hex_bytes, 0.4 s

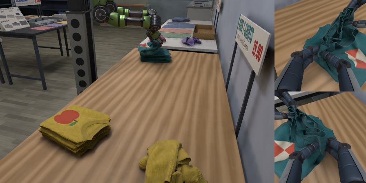R 162 368 1517, 45 75 49, 79 -7 -61, 3, tips 0 -9 144, 12 11 147, -12 11 147. L 163 368 1660, 43 75 -50, -80 6 -59, 0, tips 0 8 144, 12 -8 146, -12 -7 146. Base. Camera 504, 0 45 89, 100 0 0

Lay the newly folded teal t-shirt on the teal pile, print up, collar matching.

80081181D81F7F580FFFF8008008008008008008008008007FF7F880E7F47EF7DCFFF800800800800800800800800800800800800
